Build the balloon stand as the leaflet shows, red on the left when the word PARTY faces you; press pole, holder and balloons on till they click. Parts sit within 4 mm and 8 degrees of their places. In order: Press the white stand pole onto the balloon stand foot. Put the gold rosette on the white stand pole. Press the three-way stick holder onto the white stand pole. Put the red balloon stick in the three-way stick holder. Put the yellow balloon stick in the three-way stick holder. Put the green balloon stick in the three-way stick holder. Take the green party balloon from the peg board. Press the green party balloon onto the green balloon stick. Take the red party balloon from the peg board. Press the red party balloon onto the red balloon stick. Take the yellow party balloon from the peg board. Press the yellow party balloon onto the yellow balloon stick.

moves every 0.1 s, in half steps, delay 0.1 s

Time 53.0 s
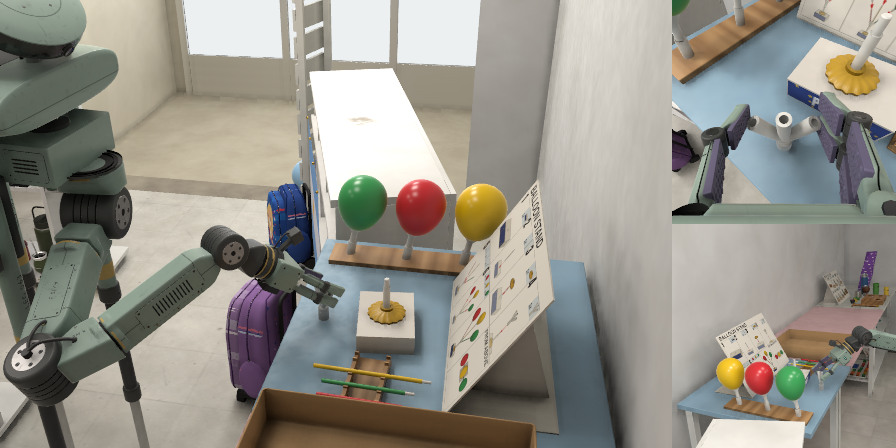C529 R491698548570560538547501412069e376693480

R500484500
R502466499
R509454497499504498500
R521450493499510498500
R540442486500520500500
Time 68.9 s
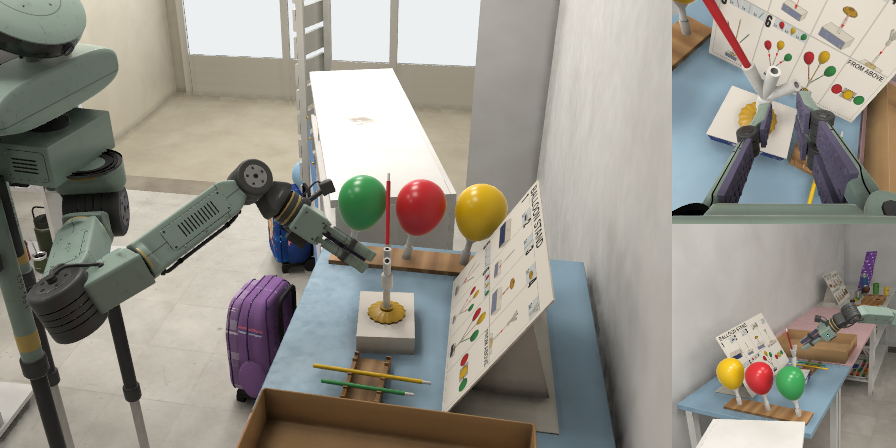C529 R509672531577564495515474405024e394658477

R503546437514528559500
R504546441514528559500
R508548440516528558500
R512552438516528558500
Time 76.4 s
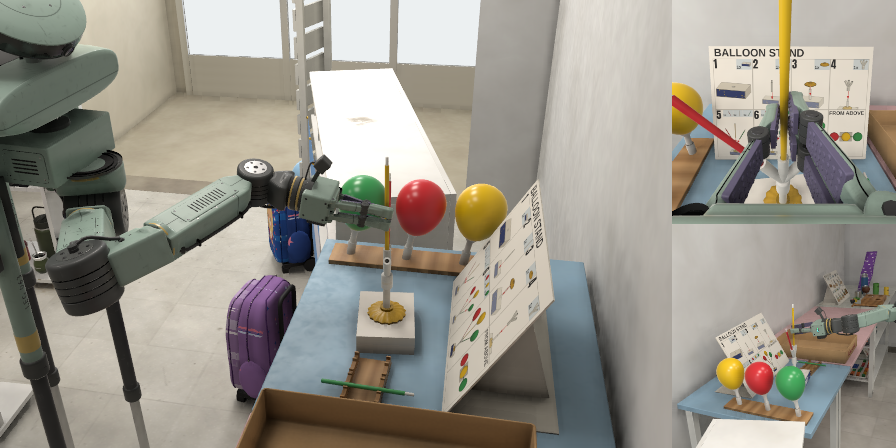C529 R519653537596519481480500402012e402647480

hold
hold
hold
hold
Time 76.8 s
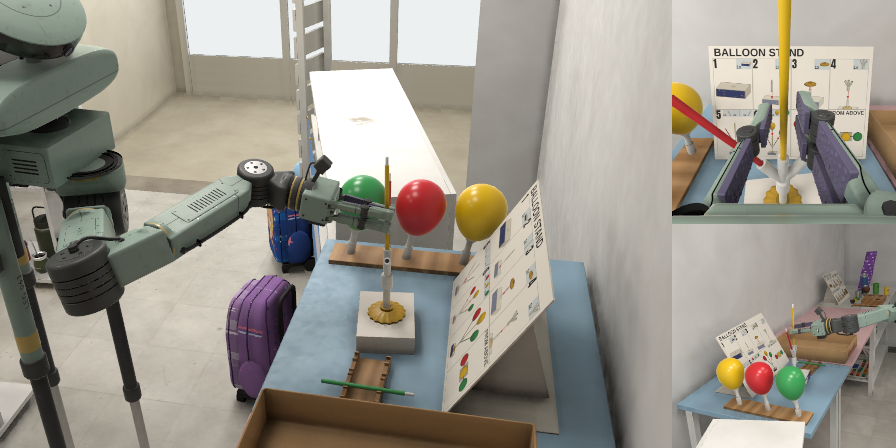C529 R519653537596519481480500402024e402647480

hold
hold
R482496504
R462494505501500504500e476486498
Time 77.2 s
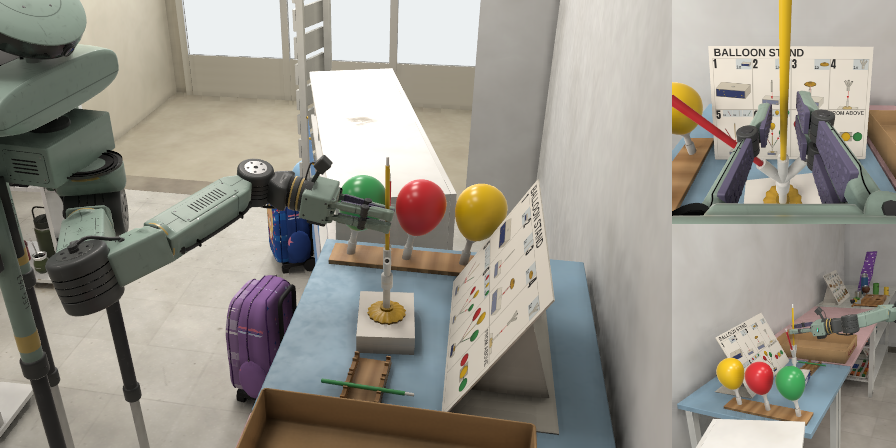C529 R519653537596519481480500402024e401647480

R448506491504502518500e454470495
R451526471508502533500e441462496
R470548451511502549500
R488562436513502559500
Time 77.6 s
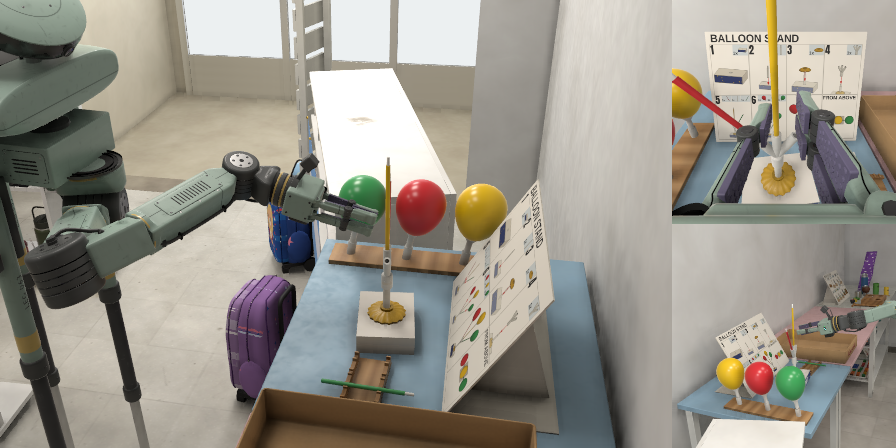C529 R509656534592535481479500402024e391641479

R500570430515502565500
R504570428517500564500
R506570428517502566500
R504570428516502564500
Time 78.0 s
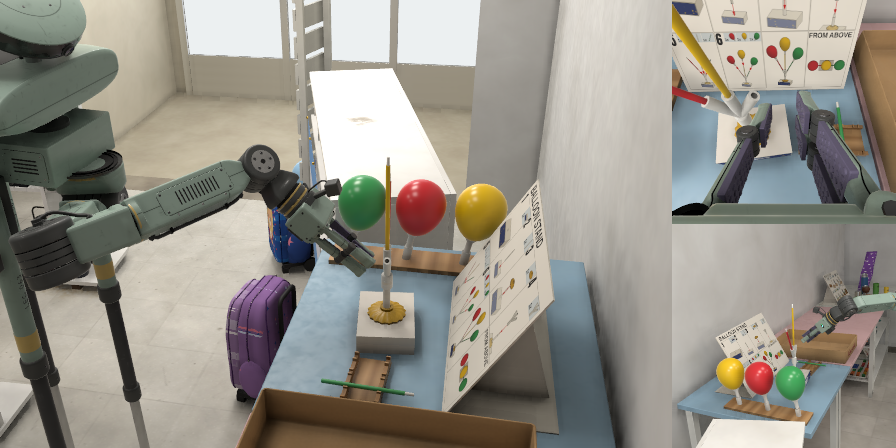C529 R510670519567573486478501402024e393636481

R504570428515502565500
R502568429514500563500
R504568428515502565500
R505568430514502563500
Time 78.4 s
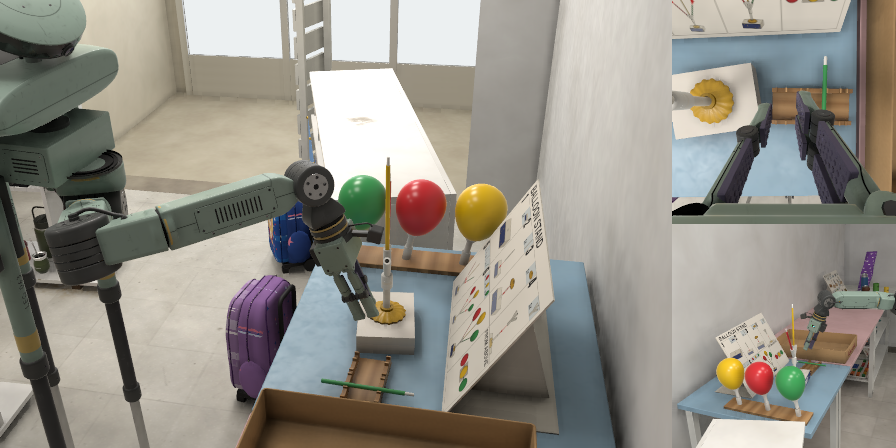C529 R510685504527596495477501403024e410638485

R504562435513502559500
R503554442510502552500
R502538457505500538500
R501526472502500525500
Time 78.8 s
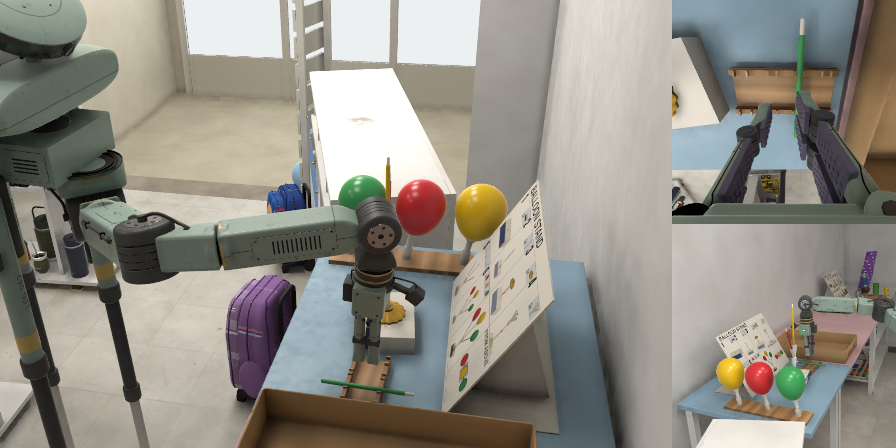C529 R511697492487599505476502403024e431644495

R500512487
hold
R501500497498500501500
hold
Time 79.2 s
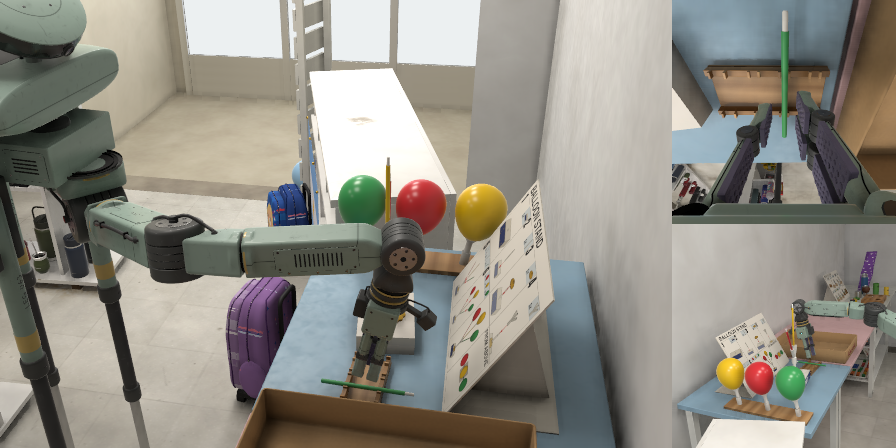C529 R511699489480598506476501403024e434645497

hold
R496516501
R494530502497500499500
R492546501
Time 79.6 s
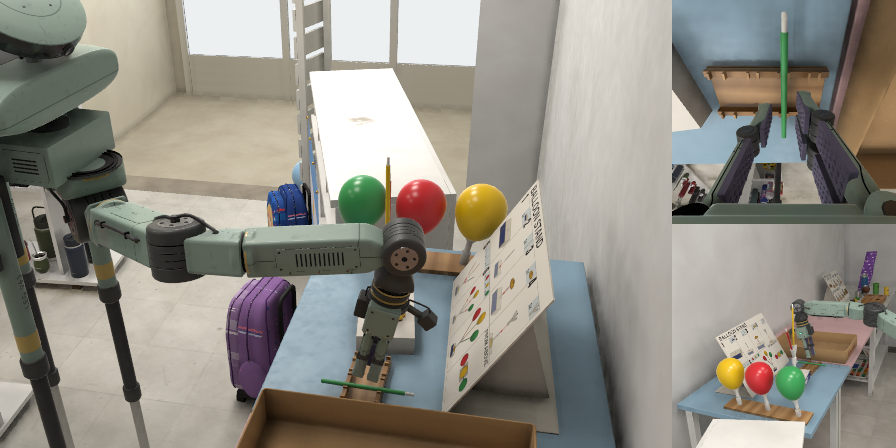C529 R511700489480598505476500403024e434646497

R492550501
R492542501
R494526502500500500476
R496512501
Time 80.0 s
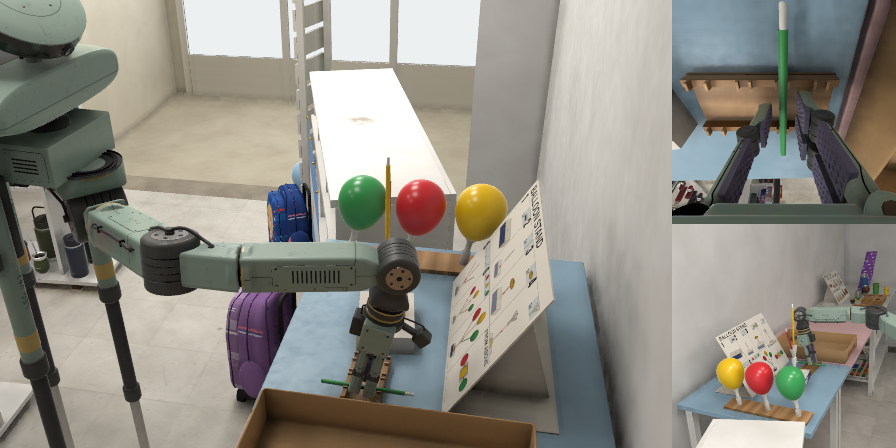C529 R509710490480598504476499403024e431650494

R497508499
hold
hold
hold
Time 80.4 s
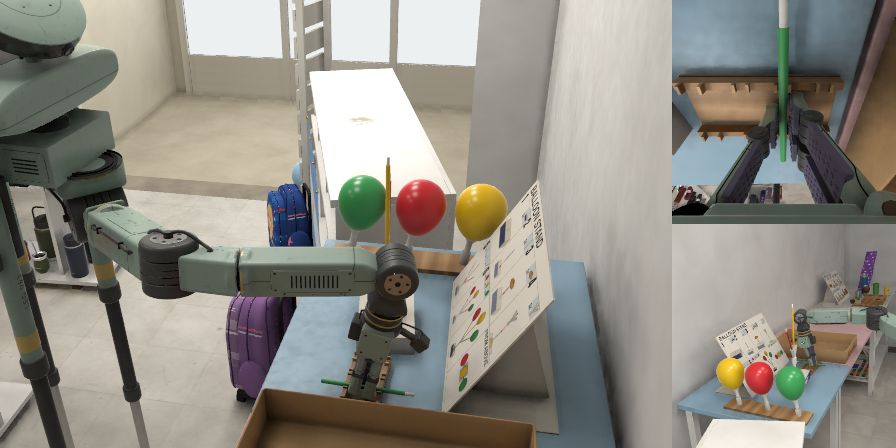C529 R509711490480598504476499403007e431650494

hold
hold
R501482502
R501462504501500497500
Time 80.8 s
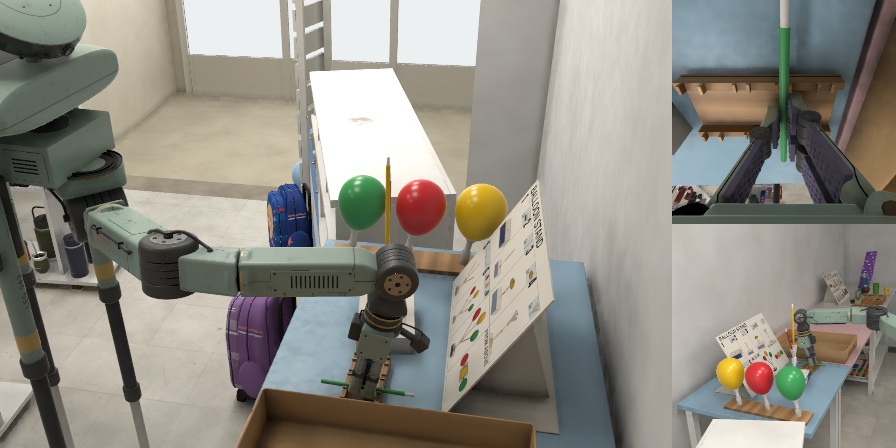C529 R509711490480598504476499403006e431650494

R503444509502504487500
R505436515501506474500
R509428526502510457500
R513420536503514444500
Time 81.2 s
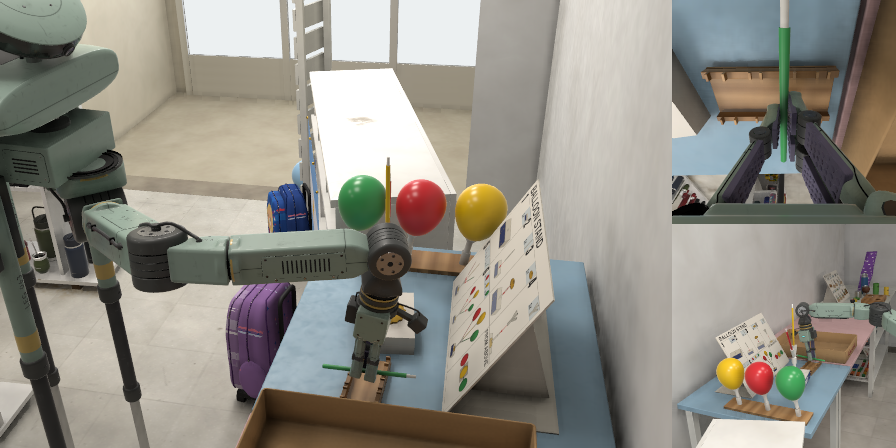C529 R510699492493600505473503404006e422643489

R514418540504516435500e387488451
R515418541504518433500e390500459
R515422541504518435500
R515420541504516433500
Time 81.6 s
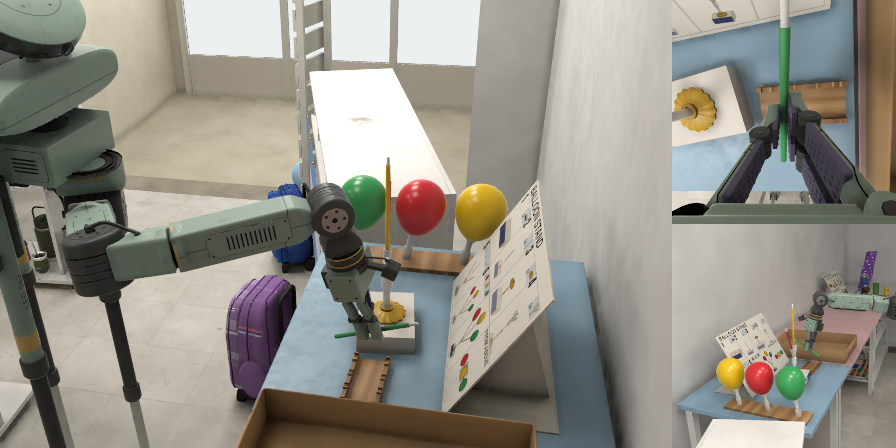C529 R512685499532595505467516407006e405641482

R514420540504516433500
R514420540504516433500
R515420541504516433500
R513422542502514434500e464542489
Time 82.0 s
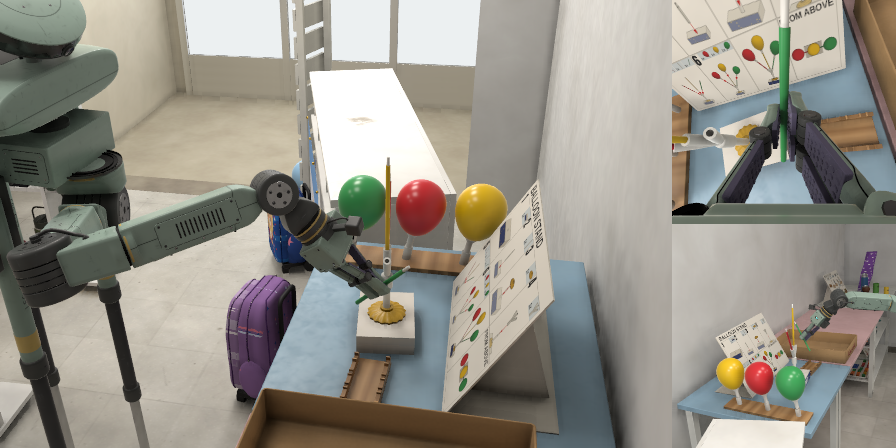C529 R516666508576566499468535412006e385644478

R511434543502514440500
R510450541502512446500
R510476535501508461500
R507500525502506476500
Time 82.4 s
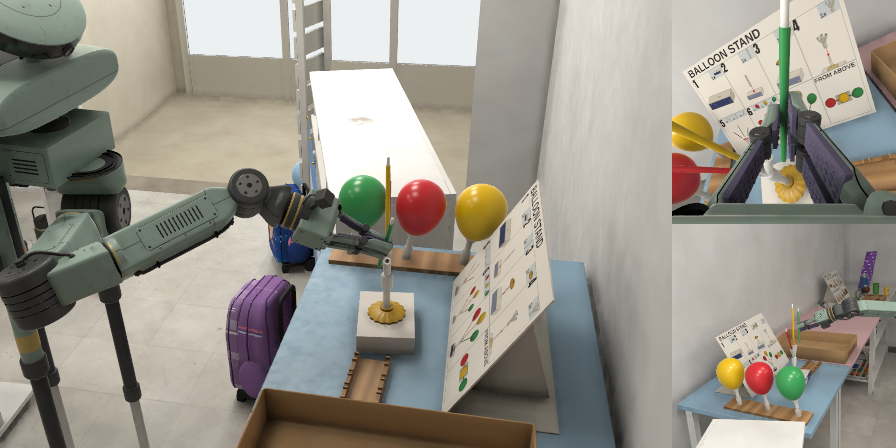C529 R517654517595531492477548415006e385657476

R505508513
hold
hold
hold
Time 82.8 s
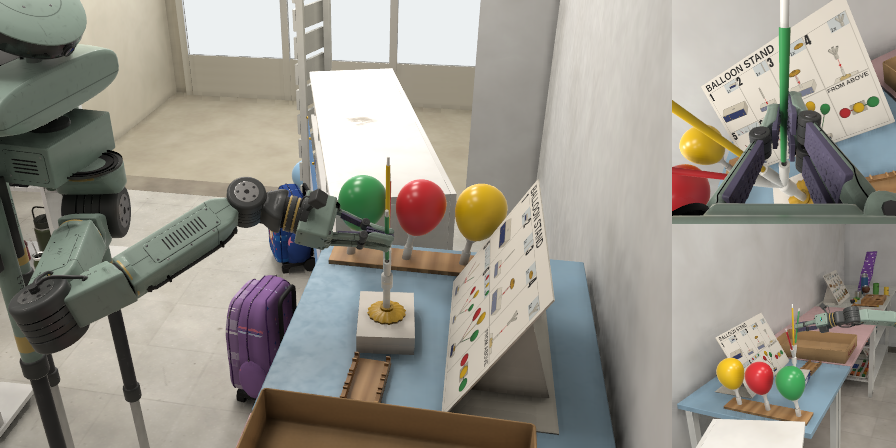C529 R518654520596525490479550416006e387661476

hold
R500502500
R498504501
R499508503
R501510504
R502512506
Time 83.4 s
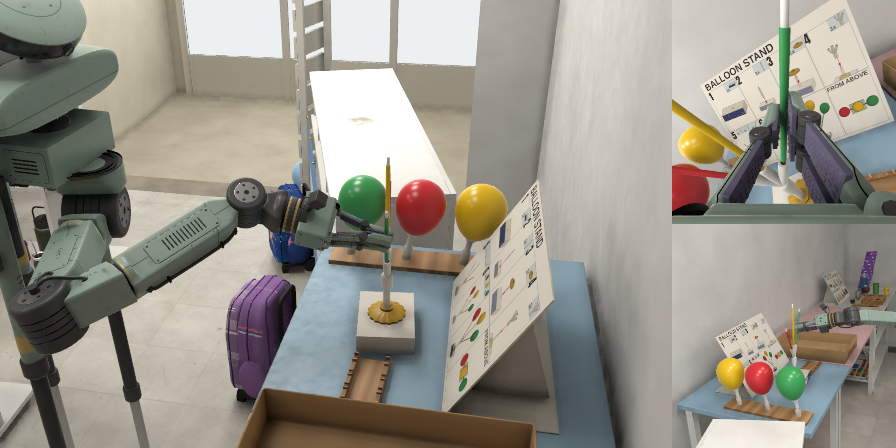C529 R518655520596525490479550416006e387662476

R500510506
R500510506
R501512508498500501500e502498499
R500512506
